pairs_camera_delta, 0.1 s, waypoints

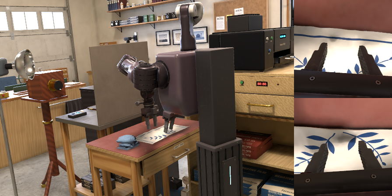R 126 181 1796, -14 93 33, -55 20 -81, 54. L 31 171 1878, 14 98 13, 67 -20 72, 54. Base. Camera 1372, -8 -98 -19

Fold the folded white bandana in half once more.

R: position x=+1 y=+12 z=+2 | L: position x=+2 y=+13 z=+2 rotation rx=+0.0 ry=-0.7 rz=-0.3 | base forward=+0 left=+0 turn_left=+0.0
